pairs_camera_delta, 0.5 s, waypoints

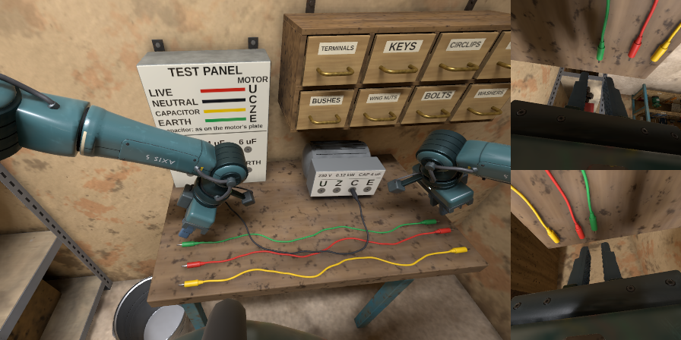R 444 86 561, 50 58 64, -18 -65 74, 18. L -153 125 517, -51 64 57, -1 66 -75, 24. Base. Head -6 41. Camera 513, 0 -75 -66

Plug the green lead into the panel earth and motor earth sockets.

R: position x=+7 y=+11 z=+13 rotation rx=+0.0 ry=+3.6 rz=+3.2 | L: position x=-3 y=+14 z=+10 rotation rx=+0.0 ry=-4.0 rz=-3.4 | base forward=+0 left=+0 turn_left=+0.0 | head pan=+0.1 tilt=+0.0
